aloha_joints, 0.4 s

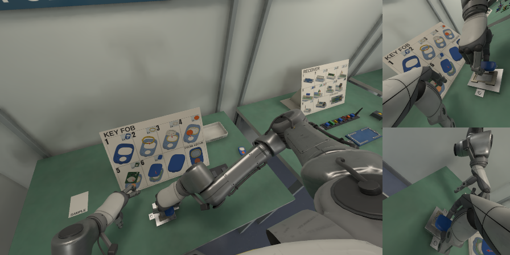R joints 49 47 -102 127 13 -36 27, 364 -22 839, 12 4 -99, 1 100 4, 18, tips 16 27 122, 17 76 124, 7 47 73, -11 43 65. L joints 27 58 -87 130 -21 -51 78, 409 120 863, 17 -12 -98, -81 56 -21, 104, tips 9 10 133, 26 -113 135, 6 -113 135, -10 -43 72. Torso joints 822. Base. Camera 131 -26 1522, 65 -25 -72, -36 -93 0
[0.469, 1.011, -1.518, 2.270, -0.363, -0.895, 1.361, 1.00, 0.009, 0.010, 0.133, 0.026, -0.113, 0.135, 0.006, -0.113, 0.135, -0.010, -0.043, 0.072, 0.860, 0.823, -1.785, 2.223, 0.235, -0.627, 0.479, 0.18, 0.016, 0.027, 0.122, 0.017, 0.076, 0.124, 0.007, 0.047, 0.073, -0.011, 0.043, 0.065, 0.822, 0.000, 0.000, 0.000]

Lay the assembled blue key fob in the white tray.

[0.470, 1.011, -1.517, 2.269, -0.362, -0.895, 1.361, 1.00, 0.009, 0.010, 0.133, 0.026, -0.112, 0.135, 0.007, -0.113, 0.135, -0.010, -0.043, 0.071, 0.543, 1.138, -1.633, 2.336, -0.148, -0.505, 0.471, 0.04, 0.016, 0.031, 0.121, 0.018, 0.072, 0.122, 0.007, 0.047, 0.070, -0.011, 0.044, 0.063, 0.822, 0.000, 0.000, 0.000]
